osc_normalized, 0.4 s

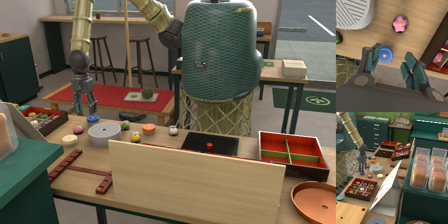R 603 -385 922, 0 -1 -100, 22 -97 1, 62. Base. Camera 1460 552 1460, -78 -46 -42, -50 87 -1

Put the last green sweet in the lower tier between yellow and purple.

[-0.206, 0.681, -0.030, 0.000, 0.000, 0.000, -0.10, 0.000, 0.000, 0.000]
